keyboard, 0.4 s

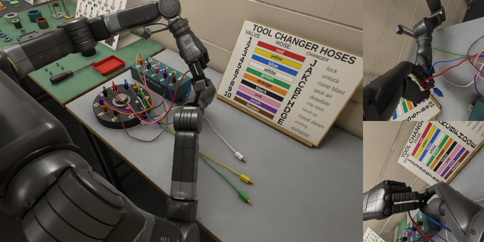R 51 479 645, -35 4 94, 91 26 33, 11, tips 9 41 125, 24 63 126, 6 70 126, -10 43 56, -22 41 51. L 52 462 655, 33 94 11, -35 1 94, 25, tips 15 -26 124, 23 -65 125, 6 -68 125, -10 -40 66, -21 -39 60. Base. Camera 645, 0 73 68, 100 0 0

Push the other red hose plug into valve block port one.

R> x10 L> x4 thumb 0 -4 0 index 1 4 1 middle 0 5 0
